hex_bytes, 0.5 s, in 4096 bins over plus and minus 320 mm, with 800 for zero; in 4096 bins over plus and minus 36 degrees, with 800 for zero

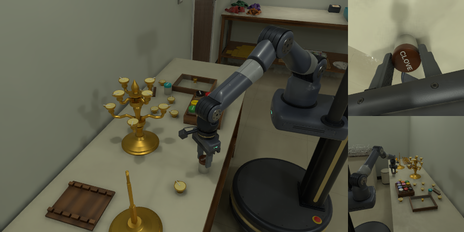R 111 673 690, 0 100 1, -47 0 88, 41. Base. Camera 729, 0 57 82, 100 0 0

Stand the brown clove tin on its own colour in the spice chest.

7BE8776897FD7F7800B48800800800
